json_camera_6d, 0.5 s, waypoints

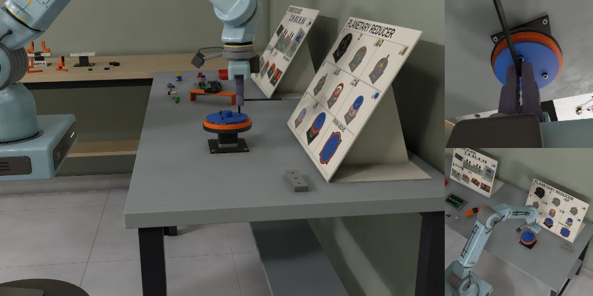R 38 -106 1175, 3 95 30, -4 30 -95, 3. Camera 349, -2 -96 -29
{"arm": {"position": [0.038, -0.106, 1.175], "rotation": [0.999, -0.017, -0.046, -0.039, 0.299, -0.954], "gripper": 0.003}}

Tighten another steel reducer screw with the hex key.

{"arm": {"position": [0.040, -0.104, 1.172], "rotation": [0.402, 0.255, -0.879, -0.915, 0.143, -0.377], "gripper": 0.000}}
